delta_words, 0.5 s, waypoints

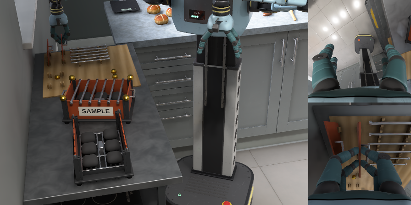R -475 851 2028, 0 100 1, 98 0 19, 0, tips 19 -6 129, 19 7 130, -19 7 130, -19 -7 130. L 200 664 1439, 0 100 0, -94 0 33, 112, tips 19 66 131, 19 -66 131, -19 -66 131, -19 66 131. Base. Camera 960, -2 51 86, 100 4 0

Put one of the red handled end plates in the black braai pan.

R right 54 up 108 near 150 ccw 22t500520488i500468476m500467475r500533475 L right 1 tipaway 0 B500500500
